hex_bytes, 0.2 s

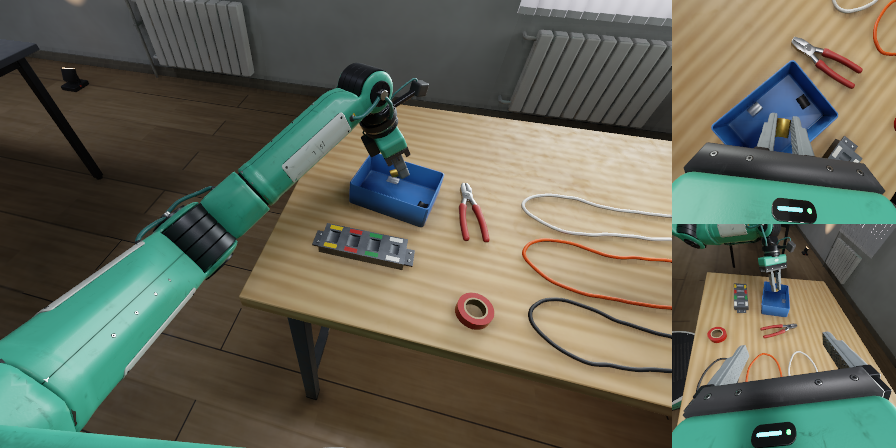R 483 288 381, -69 53 50, 35 -36 86, 110. L 137 470 569, 43 90 10, 23 0 -97, 21. Camera 566, 0 75 66, 100 0 0

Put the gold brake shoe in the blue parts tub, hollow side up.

8008008008008008000007977FB931800800800D88
